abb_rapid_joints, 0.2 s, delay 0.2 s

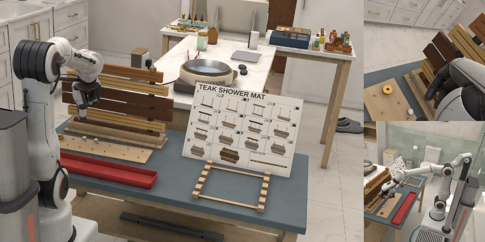R joints -9 -5 118 12 41 -49, 559 147 129, 1 -2 -100, 85 53 0, 20, tips 24 38 154, 24 96 156, 9 62 105, -14 57 94, -30 55 85. Torso joints 284. Base. Camera -881 -625 856, 88 23 -41, 28 -96 7
MoveAbsJ [-8.9,-5.5,117.8,12.4,40.6,-48.8], vmax, fine, tool0;
g_MoveTo 19.7;
Set_thumb [24.1,37.7,154.4];
Set_index [24.5,95.6,156.0];
Set_middle [8.5,61.7,105.4];
Set_ring [-13.7,56.7,93.9];
Set_little [-30.0,55.3,84.6];
Set_torso [284.5];
Set_base [0.0,0.0,0.0];

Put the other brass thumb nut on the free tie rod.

MoveAbsJ [-14.2,1.6,120.2,29.0,36.4,-70.5], vmax, fine, tool0;
Set_thumb [24.2,37.5,154.4];
Set_middle [8.3,62.0,105.0];
Set_ring [-13.8,56.7,93.8];
Set_little [-29.7,55.2,84.6];
Set_base [-0.2,0.1,0.0];
